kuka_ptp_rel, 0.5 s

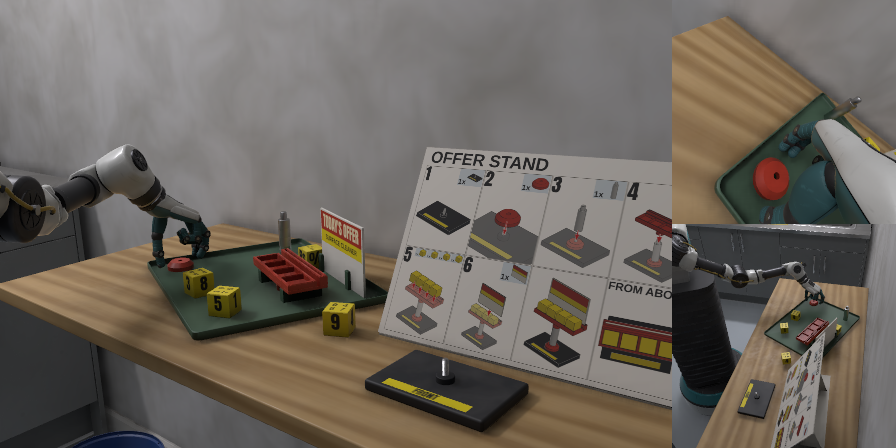R joints 49 -6 43 -29 -63 46, 682 -231 30, 0 0 -100, 81 -58 0, 68, tips 15 5 124, 24 88 126, 6 88 125, -10 40 66, -21 39 59. Torso joints 389. Base. Camera -568 -800 424, 95 19 -25, 18 -98 -4

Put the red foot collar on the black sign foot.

PTP_REL {A1 0.09, A2 0.03, A3 -0.68, A4 -0.12, A5 0.52, A6 0.32}
GRIP(68.2)
